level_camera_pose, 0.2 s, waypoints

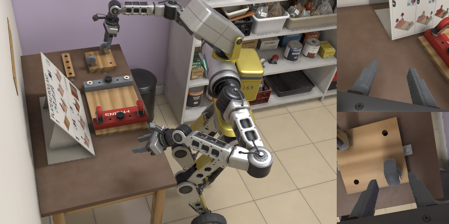R -225 1255 1788, -20 98 -7, -32 0 95, 50. L -21 1200 1038, -75 61 23, 29 0 96, 50. Base. Camera 2169, 6 70 72, 100 -8 0
R444814697480598493468500595050 L495800510425561523529500596050 B500500500

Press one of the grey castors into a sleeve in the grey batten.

R444819697
